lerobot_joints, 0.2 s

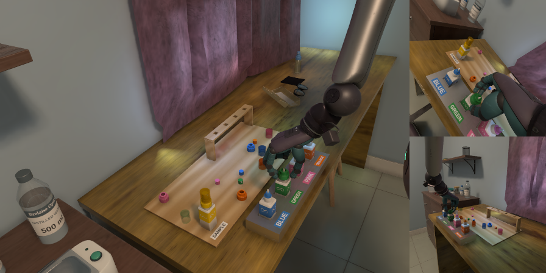R joints 41 56 37 136 7 -33 -55, 400 47 103, 0 0 -100, 92 39 0, 29, tips 15 25 125, 24 69 125, 7 69 125, -10 41 66, -22 39 59. Torso joints 762. Base. Camera 157 647 635, 54 -65 -54, -81 -59 -9
{"j1.pos": 40.5, "j2.pos": 56.4, "j3.pos": 37.4, "j4.pos": 135.9, "j5.pos": 7.0, "j6.pos": -33.3, "j7.pos": -55.0, "grip.pos": 30, "thumb_x.pos": 14.6, "thumb_y.pos": 24.7, "thumb_z.pos": 124.6, "index_x.pos": 23.6, "index_y.pos": 69.3, "index_z.pos": 125.0, "middle_x.pos": 6.6, "middle_y.pos": 68.7, "middle_z.pos": 125.1, "ring_x.pos": -10.0, "ring_y.pos": 40.5, "ring_z.pos": 66.1, "little_x.pos": -21.5, "little_y.pos": 39.5, "little_z.pos": 59.2, "t1.pos": 761.8, "forward.pos": 0.0, "left.pos": 0.0, "turn_left.pos": 0.0}

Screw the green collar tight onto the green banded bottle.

{"j1.pos": 40.7, "j2.pos": 56.4, "j3.pos": 37.4, "j4.pos": 135.5, "j5.pos": 6.7, "j6.pos": -32.6, "j7.pos": -55.2, "grip.pos": 23, "thumb_x.pos": 14.6, "thumb_y.pos": 29.7, "thumb_z.pos": 124.6, "index_x.pos": 23.6, "index_y.pos": 65.3, "index_z.pos": 125.0, "middle_x.pos": 6.6, "middle_y.pos": 63.7, "middle_z.pos": 125.1, "ring_x.pos": -10.0, "ring_y.pos": 40.8, "ring_z.pos": 65.7, "little_x.pos": -21.3, "little_y.pos": 39.5, "little_z.pos": 58.5, "t1.pos": 761.7, "forward.pos": 0.1, "left.pos": -0.1, "turn_left.pos": 0.0}
